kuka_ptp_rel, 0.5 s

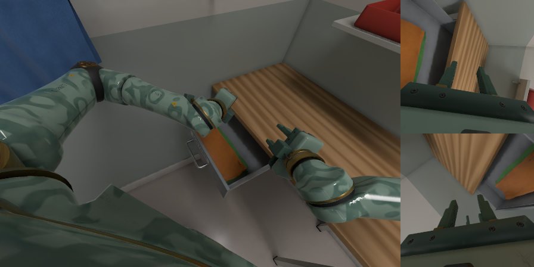R joints 99 35 -118 136 28 -87 60, 479 -56 940, 81 36 -46, -55 17 -82, 43. L joints 81 39 -93 126 41 -100 13, 544 116 936, 86 -6 -51, 47 -33 82, 43. Torso joints 278. Base. Head 26 54. Camera 156 32 1303, 52 25 -81, 44 -90 0

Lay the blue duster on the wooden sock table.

R: PTP_REL {A1 -4.30, A2 4.11, A3 -5.18, A4 0.25, A5 -22.70, A6 -6.41, A7 0.25}
R: GRIP(46.3)
L: PTP_REL {A1 -7.04, A2 -2.44, A3 -2.55, A4 0.94, A5 -22.17, A6 -8.39, A7 13.78}
L: GRIP(46.4)
